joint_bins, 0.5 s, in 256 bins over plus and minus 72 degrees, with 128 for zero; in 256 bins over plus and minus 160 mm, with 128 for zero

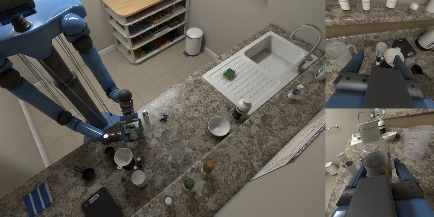R joints -28 24 64 79 -43 -83, 597 226 114, 34 93 -15, 94 -34 0, 82. L joints 2 24 114 24 -82 -18, 674 152 294, 78 -36 -50, -42 -91 0, 88. Torso joints 761. Base. Camera 1103 79 1215, -43 28 -86, 61 79 -4

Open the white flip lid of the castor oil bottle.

128 128 128 128 128 128 172 128 128 128 128 128 128 237 128 128 128 128
